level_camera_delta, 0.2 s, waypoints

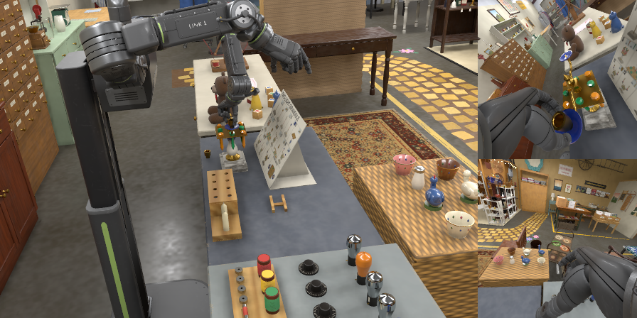R 108 338 1118, 17 87 46, 94 0 -35, 53, tips 12 -5 104, 12 84 105, 5 37 62, -8 34 55, -18 33 50. L -78 704 1684, 0 100 0, 56 0 -83, 36, tips 12 -15 104, 20 -64 106, 5 -63 105, -9 -34 55, -18 -33 50. Base. Camera 961, -3 46 89, 100 7 0

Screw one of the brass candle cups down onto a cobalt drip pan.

R500500500500500500501t500500500i499499500m500500499l500501499 L500500501500456500499t500501500i500500500m500500500r500500500l500500500 B500500500
